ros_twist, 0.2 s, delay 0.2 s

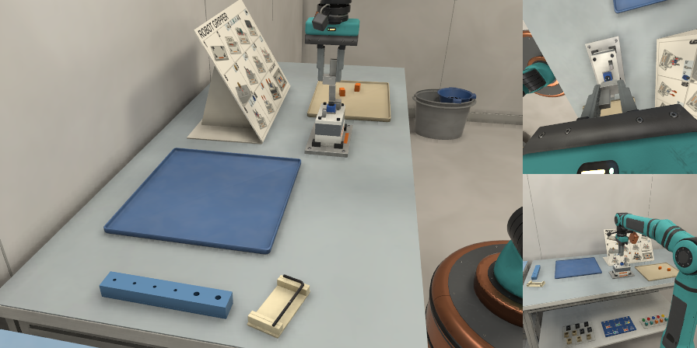R 585 185 166, 1 -1 -100, 97 25 1, 28. Camera 254 1189 495, 39 -78 -48, -90 -44 -2

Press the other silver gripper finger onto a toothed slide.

twist: {linear: {x: 0.000, y: 0.000, z: -0.012}, angular: {x: 0.00, y: 0.00, z: 0.00}}
gripper: {position: 0.000}
